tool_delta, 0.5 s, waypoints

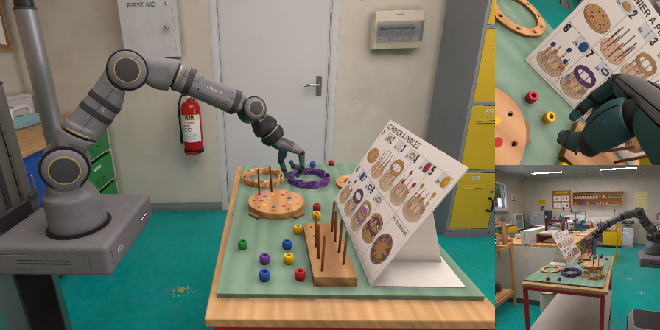R 115 341 880, 2 100 2, 100 -2 -5, 8, tips 13 25 104, 13 54 105, 6 37 62. Base. Camera 495, -1 33 94, 100 3 0

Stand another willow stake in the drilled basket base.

R389593511501499500501t500500500i500499500m500500500 B500500500
